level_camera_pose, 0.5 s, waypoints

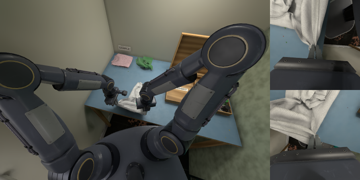R 62 627 255, 0 100 0, 99 0 17, 3. L -128 630 300, 9 100 -3, -26 0 -96, 3. Base. Head -15 57. Camera 705, 0 84 54, 100 0 0
R516657314500600500599500517003 L468657325509600497474500404003 B500500500 E500500

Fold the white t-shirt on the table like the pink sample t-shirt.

R513666307500600500599500517001 L465667320509600497473500404001 E501500
